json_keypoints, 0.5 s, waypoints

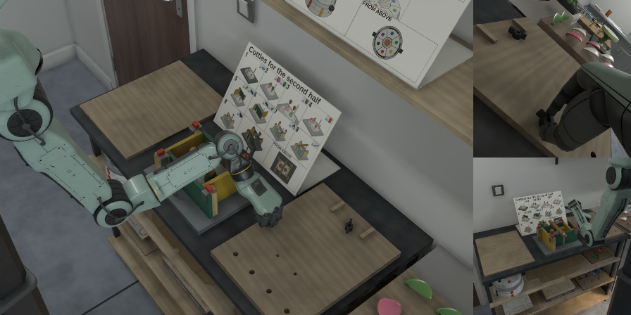R 531 -300 53, 0 -3 -100, -5 -100 3, 6, tips 20 37 148, 21 72 150, 8 52 78, -13 50 70. Camera -315 -942 1434, 51 46 -73, 67 -75 0
{"arm": {"points": [531.2, -296.4, 173.0, 531.7, -287.7, 52.6, 530.4, -313.2, 53.5], "thumb": [19.7, 37.4, 148.3], "index": [21.3, 72.2, 150.1], "middle": [8.2, 52.1, 78.0], "ring": [-13.4, 49.7, 69.6]}}

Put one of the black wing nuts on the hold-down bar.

{"arm": {"points": [530.7, -279.3, 275.0, 530.1, -272.9, 154.8, 531.8, -292.8, 155.4], "thumb": [20.3, 47.1, 145.7], "index": [23.2, 62.0, 147.1], "middle": [8.2, 54.4, 75.4], "ring": [-13.4, 52.1, 67.7]}}
